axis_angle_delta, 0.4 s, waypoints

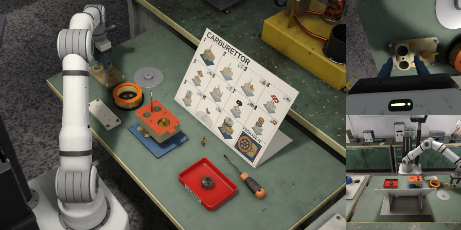R 427 509 50, -1 0 -100, 4 -100 0, 56. Base. Camera -184 -829 1292, 40 55 -73, 81 -58 0

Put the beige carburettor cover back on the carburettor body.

position: 0.0 0.0 -1.6
base: 0.0 0.0 0.0
